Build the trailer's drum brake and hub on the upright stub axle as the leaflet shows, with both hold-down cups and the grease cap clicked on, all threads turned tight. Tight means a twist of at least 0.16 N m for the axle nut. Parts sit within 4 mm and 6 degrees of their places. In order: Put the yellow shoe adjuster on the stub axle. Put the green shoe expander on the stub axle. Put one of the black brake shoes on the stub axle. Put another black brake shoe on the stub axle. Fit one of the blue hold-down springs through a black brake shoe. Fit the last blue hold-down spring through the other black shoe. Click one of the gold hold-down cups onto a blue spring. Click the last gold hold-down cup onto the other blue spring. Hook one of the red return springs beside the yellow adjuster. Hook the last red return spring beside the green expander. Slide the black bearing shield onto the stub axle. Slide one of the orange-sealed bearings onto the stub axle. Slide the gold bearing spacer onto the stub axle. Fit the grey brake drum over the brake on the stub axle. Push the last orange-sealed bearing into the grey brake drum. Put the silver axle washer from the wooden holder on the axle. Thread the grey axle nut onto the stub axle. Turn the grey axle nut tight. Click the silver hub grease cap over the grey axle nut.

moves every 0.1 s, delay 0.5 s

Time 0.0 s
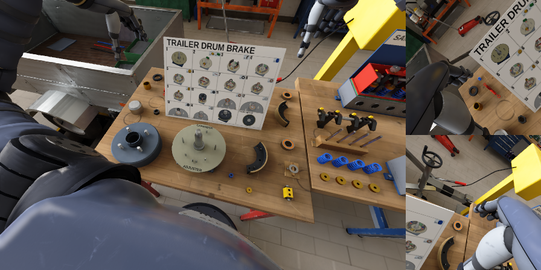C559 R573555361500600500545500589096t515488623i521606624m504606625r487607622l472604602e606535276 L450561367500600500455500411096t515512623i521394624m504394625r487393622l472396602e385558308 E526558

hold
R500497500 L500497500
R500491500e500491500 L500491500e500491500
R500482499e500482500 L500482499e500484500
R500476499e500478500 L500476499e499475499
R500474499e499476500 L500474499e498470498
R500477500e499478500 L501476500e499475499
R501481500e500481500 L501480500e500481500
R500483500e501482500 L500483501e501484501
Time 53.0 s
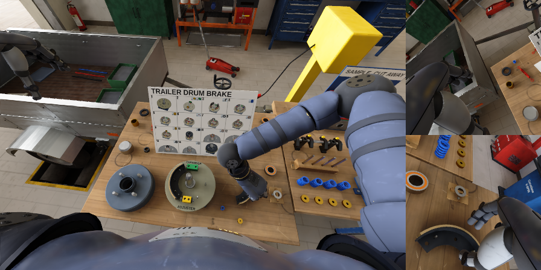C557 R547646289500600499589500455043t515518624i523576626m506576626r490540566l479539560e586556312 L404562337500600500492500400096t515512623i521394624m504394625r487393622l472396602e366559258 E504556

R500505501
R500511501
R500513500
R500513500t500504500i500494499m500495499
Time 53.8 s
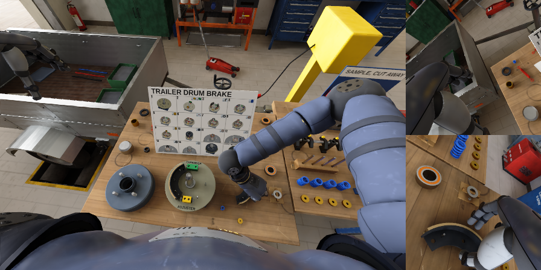C557 R548652290500600500593500463043t515518624i523576626m506576626r490540566l479539560e585559312 L404562337500600500492500400096t515512623i521394624m504394625r487393622l472396602e366559258 E504556

Ri500495500m500495500
Rt500501500i501500500m500496500
Rt500503500i500499500m500499500
Rt501511498i499496499m500497499r500500498l500500498
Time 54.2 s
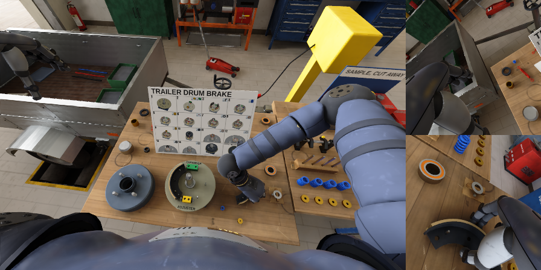C557 R548656290500600500593500464034t515522624i523570625m506571625r490540566l479539560e583562312 L404562337500600500492500400096t515512623i521394624m504394625r487393622l472396602e366559258 E504556

Rt502519495i499491498m500494497r500500497l500500497
Rt502521494i499490497m500492496l501500497
Rt502521494i499489497m500490496r500500497l501500497
Rr500500497
R500499500m499490497l500500498
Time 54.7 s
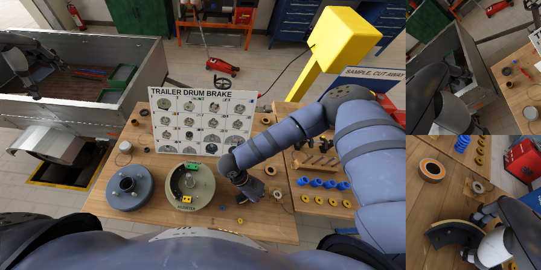C557 R548656290500600500593500464030t515523625i524568626m506568625r490540566l479539560e583563312 L404562337500600500492500400096t515512623i521394624m504394625r487393622l472396602e366559258 E504556

R500495500r500500497l500500498
R499490500
R495485500500499500500r500501497l500501498
R489480499500497500500
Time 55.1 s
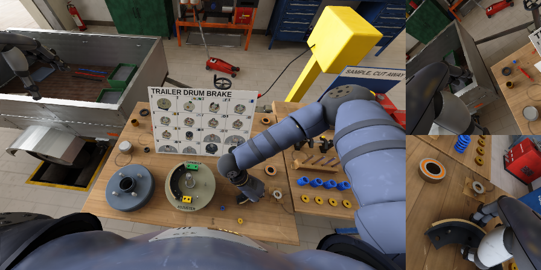C557 R548656290500600500593500464027t515526624i524567625m507567625r490540562l479539556e583563312 L404562337500600500492500400096t515512623i521394624m504394625r487393622l472396602e366559258 E504556

R477476499500495500500e485494505
R466474501500494500500r499501498l500501499e479502505
R460474501500494500500
R458475501501494500500
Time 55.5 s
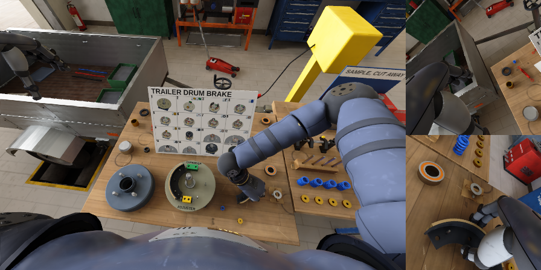C557 R548654290500600500593500464027t515526624i524567625m506567625r491540559l479539554e584561312 L404562337500600500492500400096t515512623i521394624m504394625r487393622l472396602e366559258 E504556

R456477502501494500500t501520494r500501499l500501499
R455481502500494500500
R455488502500494500500e463514499
R459495502500494500500e471531495
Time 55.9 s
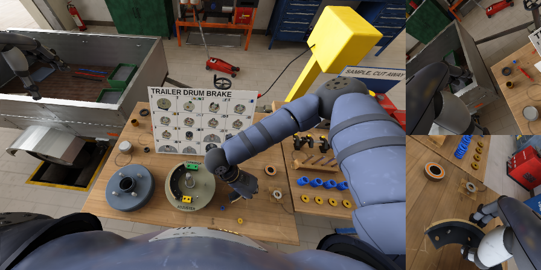C557 R536643290500600500596500472027t515526624i524567625m506567625r490541557l479540552e578559314 L404562337500600500492500400096t515512623i521394624m504394625r487393622l472396602e366559258 E504556

R472504502500495500500e482535493
R486510501500497501500e493527494
R495508500500498501500e497516496
Re499504499
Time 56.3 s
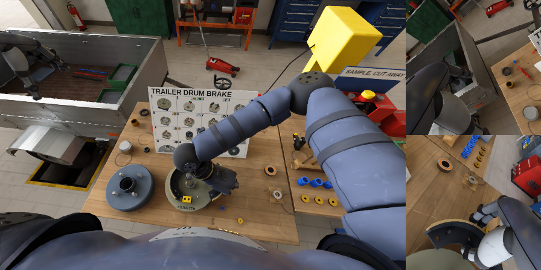C557 R517634291500600501598500480027t515526624i524567625m506567625r490542556l478542551e561557317 L404562337500600500492500400096t515512623i521394624m504394625r487393622l472396602e366559258 E504556

hold
hold
R501500500500501500500e502504499
R502501500e504509498
